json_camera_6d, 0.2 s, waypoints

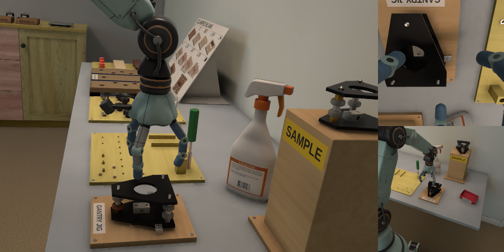R -81 71 760, -10 93 35, 29 -31 91, 101, tips 0 -59 146, 51 29 147, -51 29 147. Base. Camera 440, 10 -93 -34
{"arm": {"position": [-0.081, 0.071, 0.760], "rotation": [-0.951, -0.193, 0.241, 0.292, -0.305, 0.906], "gripper": 0.101, "thumb": [0.000, -0.059, 0.146], "index": [0.051, 0.029, 0.147], "middle": [-0.051, 0.029, 0.147]}, "base": [0.000, 0.000, 0.000]}

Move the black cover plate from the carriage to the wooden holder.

{"arm": {"position": [-0.075, 0.080, 0.729], "rotation": [-0.951, -0.190, 0.243, 0.292, -0.299, 0.908], "gripper": 0.102, "thumb": [0.000, -0.058, 0.147], "index": [0.051, 0.029, 0.147], "middle": [-0.050, 0.030, 0.147]}, "base": [0.000, 0.000, 0.000]}
